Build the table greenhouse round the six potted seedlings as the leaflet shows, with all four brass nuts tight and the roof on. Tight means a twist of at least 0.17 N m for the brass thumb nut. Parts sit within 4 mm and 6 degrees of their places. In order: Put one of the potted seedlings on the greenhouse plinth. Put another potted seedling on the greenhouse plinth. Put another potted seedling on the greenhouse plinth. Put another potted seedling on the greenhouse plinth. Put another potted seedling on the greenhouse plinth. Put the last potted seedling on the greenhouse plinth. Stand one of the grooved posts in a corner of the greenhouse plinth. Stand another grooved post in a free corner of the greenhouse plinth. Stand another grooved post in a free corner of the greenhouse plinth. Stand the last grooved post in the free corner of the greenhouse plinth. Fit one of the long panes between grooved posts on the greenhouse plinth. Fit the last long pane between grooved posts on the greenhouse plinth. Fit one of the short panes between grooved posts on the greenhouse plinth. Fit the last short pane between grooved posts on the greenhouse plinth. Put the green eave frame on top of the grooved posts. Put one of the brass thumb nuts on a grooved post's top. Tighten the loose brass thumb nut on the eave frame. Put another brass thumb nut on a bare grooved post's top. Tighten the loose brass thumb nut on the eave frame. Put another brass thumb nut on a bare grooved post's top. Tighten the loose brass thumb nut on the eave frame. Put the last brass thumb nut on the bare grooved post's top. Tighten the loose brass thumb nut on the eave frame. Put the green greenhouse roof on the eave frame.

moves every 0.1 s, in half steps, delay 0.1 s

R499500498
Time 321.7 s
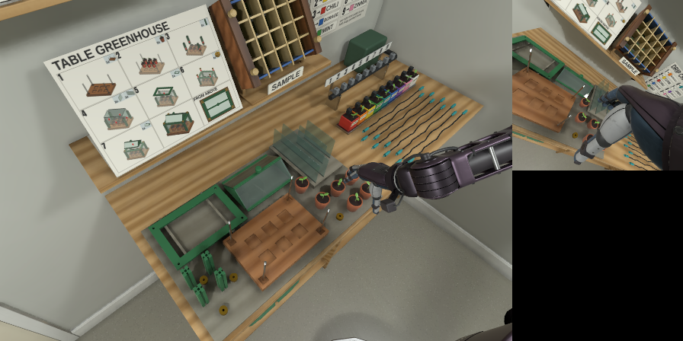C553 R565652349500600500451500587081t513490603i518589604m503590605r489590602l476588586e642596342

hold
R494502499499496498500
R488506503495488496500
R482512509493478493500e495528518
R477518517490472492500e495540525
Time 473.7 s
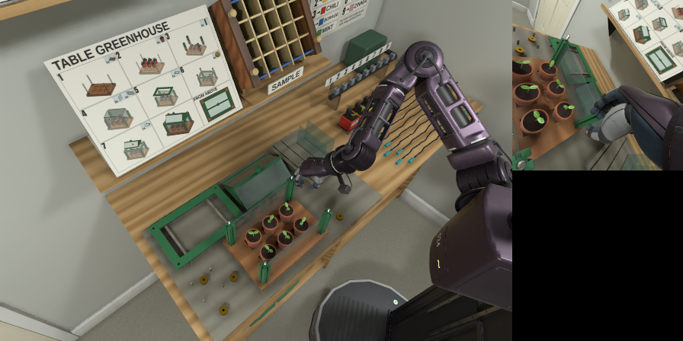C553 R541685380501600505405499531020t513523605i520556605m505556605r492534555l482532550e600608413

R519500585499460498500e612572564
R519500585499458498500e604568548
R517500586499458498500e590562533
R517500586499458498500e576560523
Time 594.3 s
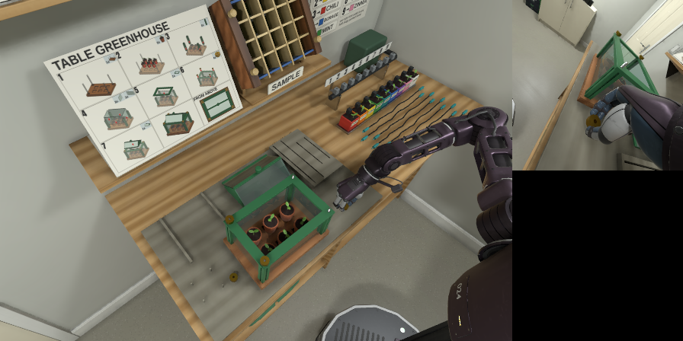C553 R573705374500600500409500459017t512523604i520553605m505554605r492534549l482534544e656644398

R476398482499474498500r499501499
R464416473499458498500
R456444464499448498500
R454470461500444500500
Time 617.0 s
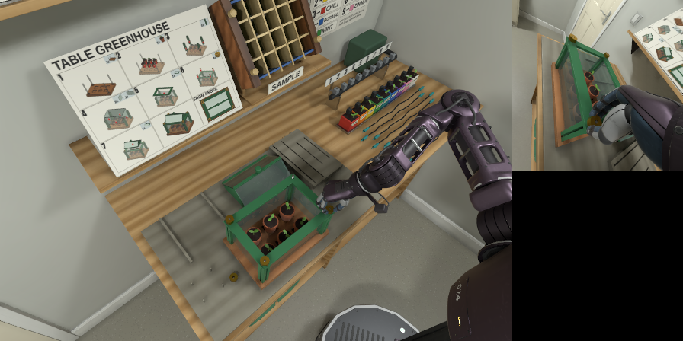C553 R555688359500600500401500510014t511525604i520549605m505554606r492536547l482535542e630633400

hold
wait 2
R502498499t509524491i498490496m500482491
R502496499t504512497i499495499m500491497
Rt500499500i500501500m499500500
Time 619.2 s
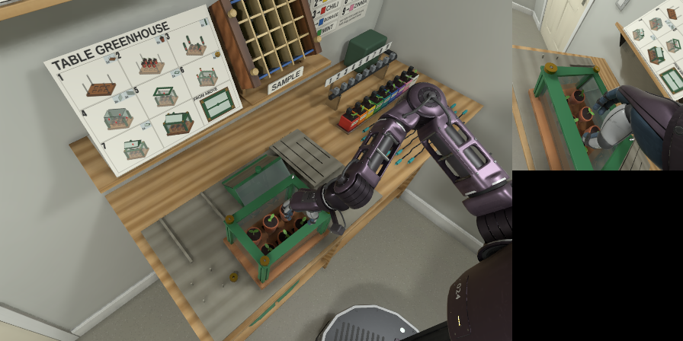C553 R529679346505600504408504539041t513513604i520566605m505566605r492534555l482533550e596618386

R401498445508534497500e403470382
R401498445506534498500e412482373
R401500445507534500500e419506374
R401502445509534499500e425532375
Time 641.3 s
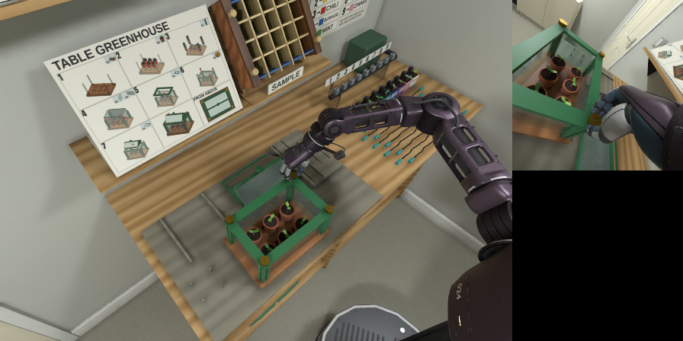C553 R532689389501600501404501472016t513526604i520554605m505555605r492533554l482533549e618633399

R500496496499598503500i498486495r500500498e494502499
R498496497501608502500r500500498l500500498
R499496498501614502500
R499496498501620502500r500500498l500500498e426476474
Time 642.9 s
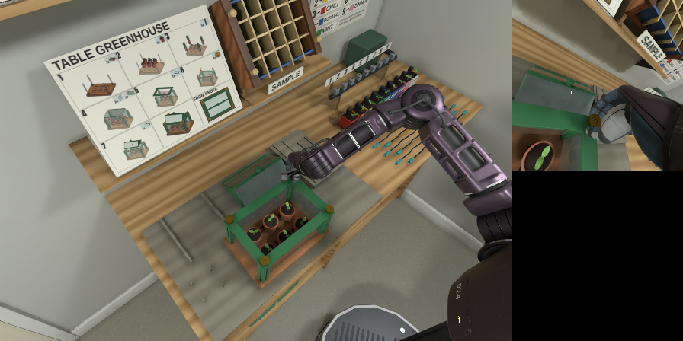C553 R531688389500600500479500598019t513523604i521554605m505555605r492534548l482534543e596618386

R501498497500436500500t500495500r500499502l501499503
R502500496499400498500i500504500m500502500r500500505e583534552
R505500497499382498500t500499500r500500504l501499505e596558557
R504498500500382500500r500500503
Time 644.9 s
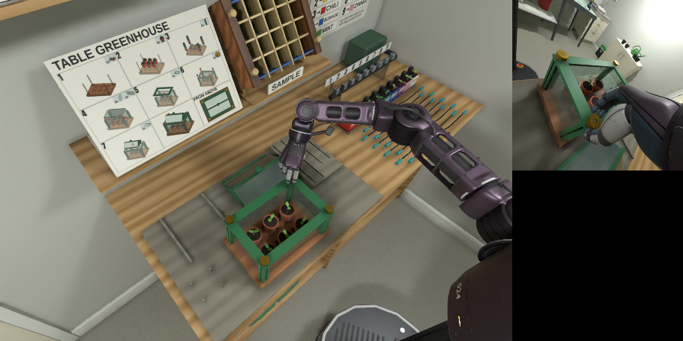C553 R532688389500600500464500407028t513519604i520560605m505560605r492533555l482533550e600638393

R503498498500510500500t500505500i500496500m500495500
R503498498500510500500t500499500i500496500m500495500
R501498497500510500500t500499500i500496500m500497500
R501498497503516501500i500496501m500500499
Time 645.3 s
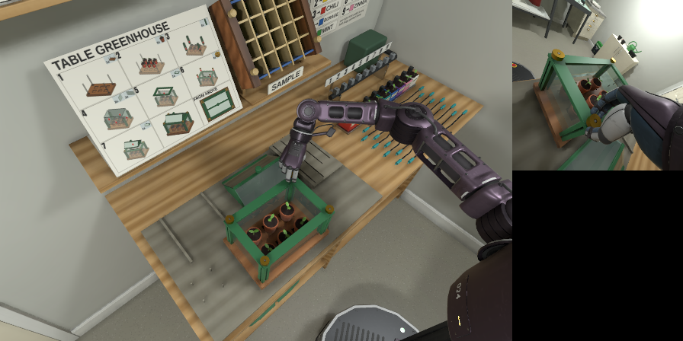C553 R532688389500600500458500409020t512521605i520554605m505555606r492533555l482533550e602638393

R502498499503552501500i500496500m500501499e548482519
R502500499501590502500t501507499i499498499m500496499
R503498498501608502500t502518495i498493497m499490497r500501498l500500499
R502498499499604503500t503528489i497488495m499485494r500500497l500500498
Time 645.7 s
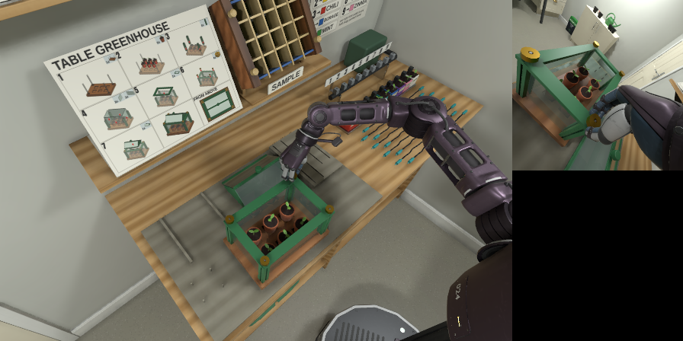C553 R532689389501600502425502434018t513523604i521553605m506555605r492533555l482533550e610635397

R501498497499596503500t503528488i497485494m499483492
R501498497499588503500i497484494m499482492r500500498l501500498
R501498497498584501500r500500498l501500498e510486501
R501498497498588501500r500500498e498508501
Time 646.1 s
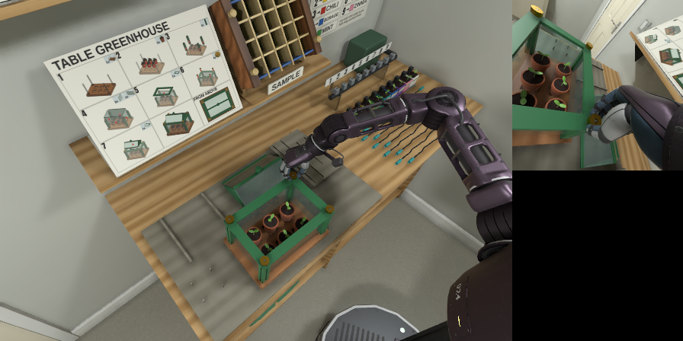C553 R532689389501600501400501493015t513526604i519552605m504554605r492534552l483533547e619629398

R500498500501600502500t502527488r499500498l500500498
R500496500501610502500
R500496500501616502500t500526488r500500498l500500498
R501498497501620502500e415470464
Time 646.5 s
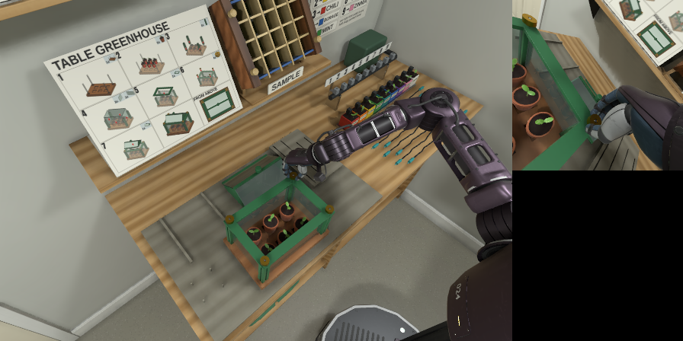C553 R531689389501600500419501559014t515526604i519552605m503553605r492534550l482533545e615629397

R501498497501620502500e401446445
R502496499503600501500e415440441
R502496499503558501500t499527488i499486494r499501499l500501499
hold
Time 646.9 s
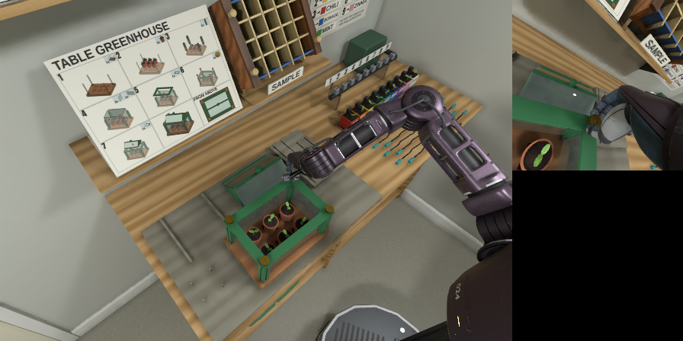C553 R531689389500600501479499598014t514525604i519552605m503553605r492533549l482533544e598621388

Rt498521492i499490496m502487494
R503496498i498491497r500501499l500501499
R502498496500500500500t499524490i498490496m501486493
Rr500501499
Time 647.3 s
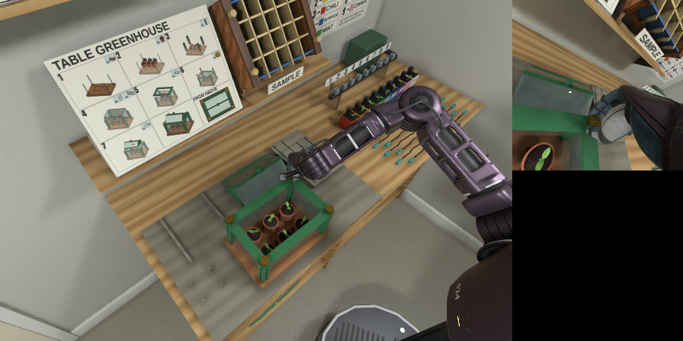C553 R531689389500600501483499599015t513524604i520551605m506553605r491535547l482534543e596620387

Rr500501500
hold
hold
hold
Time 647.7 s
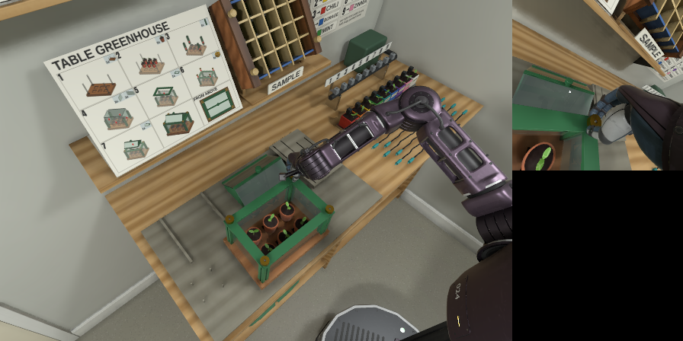C553 R531689389500600501483499599015t512525604i520551605m506553605r492536547l482535543e595620387

hold
hold
hold
R503496498500496500500t500512496i499495498m499492497
R503496498500490500500t501500500i500499500m500499500e507488500
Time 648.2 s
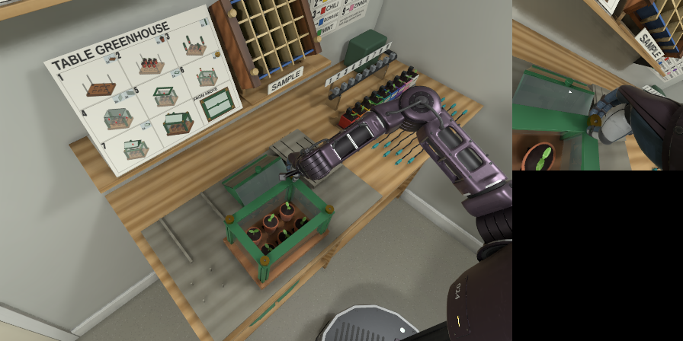C553 R531689389500600501483499599015t512525604i520551605m506554605r492536547l482535543e595620387

R503496498500488500500t500498500i500502500m500502500
R502496496500478500500t499496500i500504500m501504500
R501498497500444500500t499495500i500506500m500506500r500500501l500500501
R501498497500406500500i499507500m500505499r500498503l500499504
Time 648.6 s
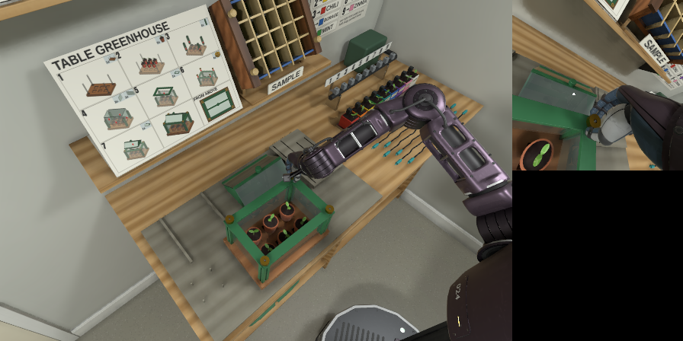C553 R531688389500600500470500595022t512521604i520555605m506557606r492536547l482535543e597619387

R503500498500386500500t501498500i500504500r500499505e595550556
R503498498500382500500m500501499r500499503l500499502
R503498501500390500500r500500502l501498503
R501498497500396500500m500499500r500500502l501499503
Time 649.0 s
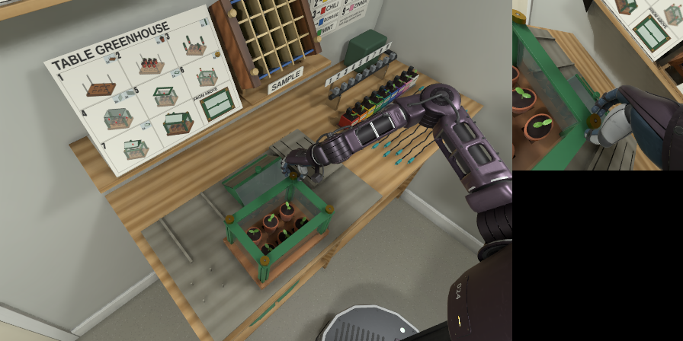C553 R532689389501600500413501549029t513519604i520560605m506561605r492534551l482534546e613625396

R501498497500406500500l501499502
R501498497498410501500r500500502l500500501
R500498500498412501500r500500502l500500501
R500498500498408501500
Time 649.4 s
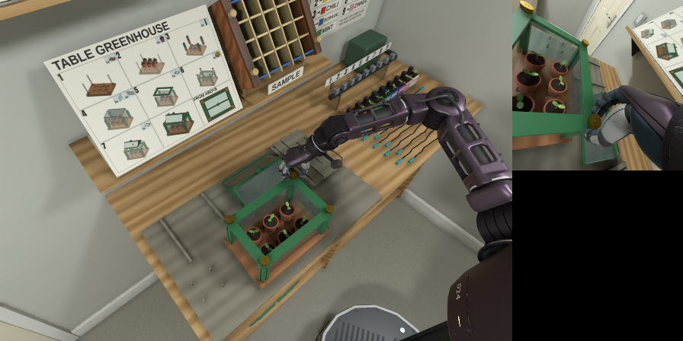C553 R532688389501600501401502486029t513518604i520560605m506560605r492534554l482532549e619629398

R500498500500402500500
R501498497500394500500r500500501e438528485
R500500496498386501500
R500498496498396501500
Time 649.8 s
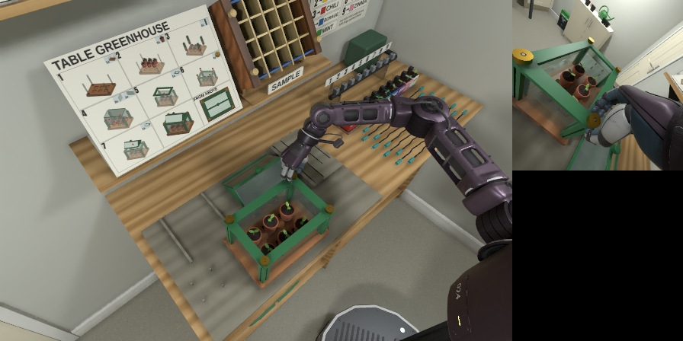C553 R532688389501600501433502426029t513518604i520560605m506560605r492534555l482532550e612636397

R501500494498438501500
hold
hold
hold
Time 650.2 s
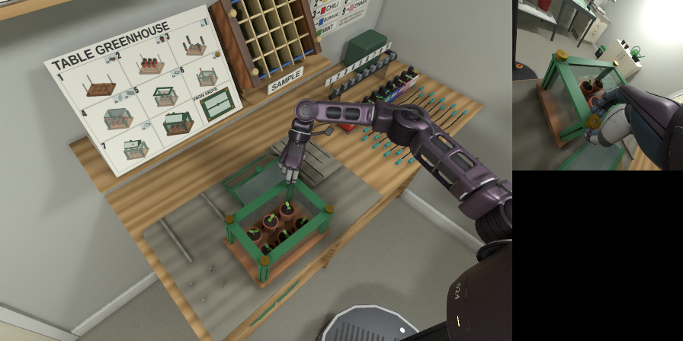C553 R532688389500600500464500407029t513518604i520560605m506560605r492534555l482532550e600639393

R499498498502504499500t500502500i500497500m500497500
R499498498502508499500t500504500i500496500m500496500
R501498497502510499500m500496500
R503498498500510500500t500503500i500496500m500496500
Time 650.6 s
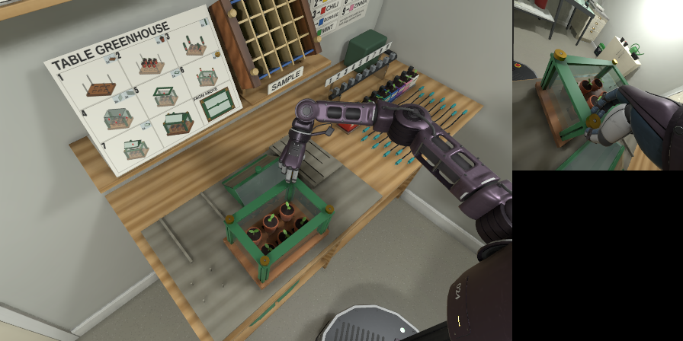C553 R532688389500600501461501408023t513521604i520557605m506557605r492534555l482532550e601639393

R502498496501510502500t500503500i500496500m500496500e509494506
R501498497501516502500i500496500m500498500
R501498497500552500500t500499500i500496500m500501500
R502500499500588500500t500505499i499498499m499497499e574480526
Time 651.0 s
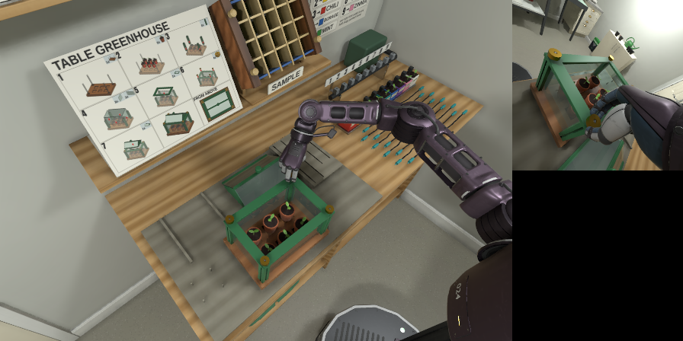C553 R532688389500600501451501413019t513522604i521553605m506555605r492534555l482532550e603638394

R502498499501604502500t502517495i498494498m499491497r500500498l500501499
R502498499501604502500t503527490i497488495m499486494l501500498
R501498497501598502500t503527488i497485494m499484493r500500497
R501498497499590503500t503527489i497484494m499484493l501500498
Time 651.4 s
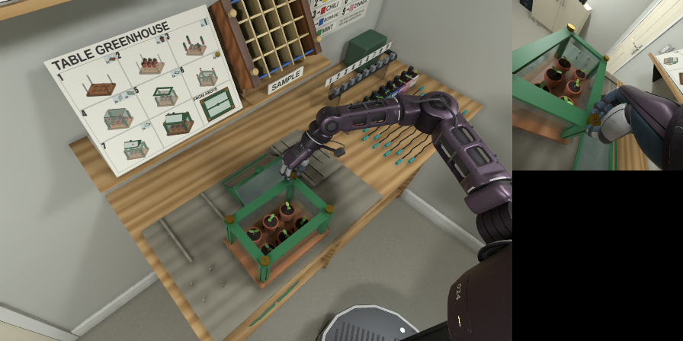C553 R532689389502600501407502464015t513526604i520553605m505555605r492534554l482533548e616633398

R501498497499588503500t502526489i498484494r500500498l500500498e514482500
R499498498499594503500r500500498l500500498e498508501
R499498498501602502500r500500498l500500498
R499496498501598502500
